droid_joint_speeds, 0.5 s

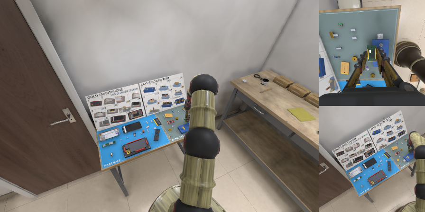R joints 51 51 10 75 0 42 -124, 482 -559 86, 2 -2 -100, -95 30 -2, 29. Torso joints 346. Camera 39 130 992, 54 -47 -70, -65 -76 0

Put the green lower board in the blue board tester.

[0.00, -0.08, 0.09, 0.17, 0.01, -0.17, -0.02, 0.81, 0.000]
